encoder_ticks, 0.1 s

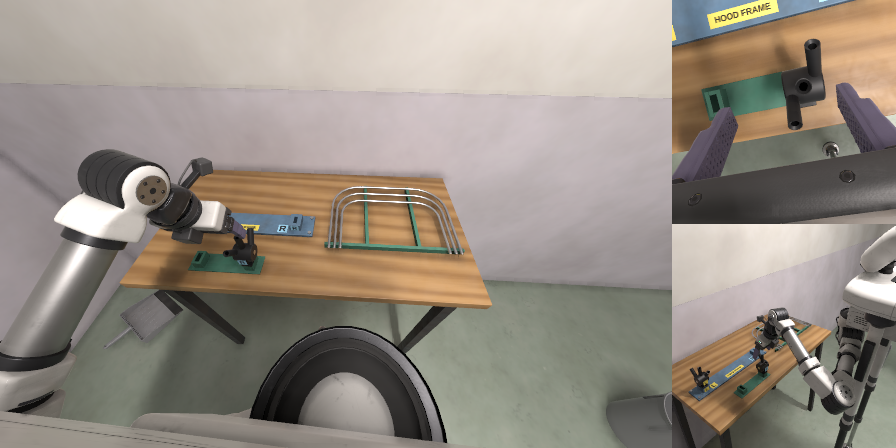R joints -113 81 62 130 86 96 -17, 526 286 167, 38 3 -92, 4 -100 -1, 84. Torso joints 561. Base. Camera 247 7 549, 65 6 -76, 9 -100 0
762,2969,2750,3525,3031,3141,1855,84,561,0,0,2048

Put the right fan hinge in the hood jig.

730,2959,2773,3575,3031,3125,1835,84,562,0,0,2048
